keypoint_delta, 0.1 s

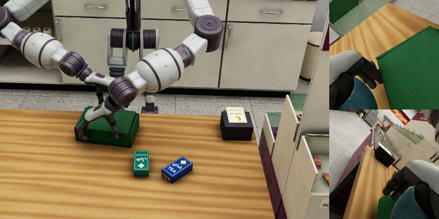R -190 1083 1570, 30 93 -23, 93 -34 -16, 92, tips 22 2 153, 30 114 154, 6 114 155. L -228 1090 1364, 8 100 -1, 99 -8 -9, 104, tips 21 4 153, 30 -120 154, 6 -121 154. Base. Camera 1152, 1 58 82, 100 -2 0

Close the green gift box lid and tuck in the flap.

R499518499497502501505498500t500500500i500500500m500500500 L500500500505500500496501501t501500500i501500500m500500500 B500500500
